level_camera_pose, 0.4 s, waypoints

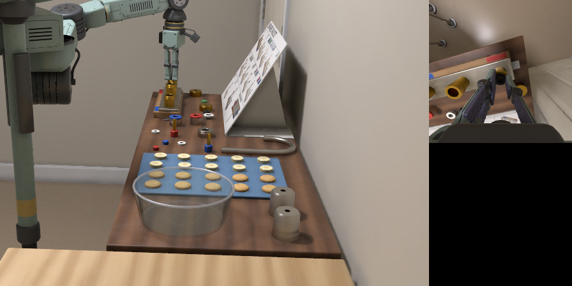R -114 476 2041, 0 100 0, 26 0 97, 18. Base. Camera 558, 2 33 94, 100 -5 0
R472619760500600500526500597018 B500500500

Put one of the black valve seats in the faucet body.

R472619760500600500526500597032
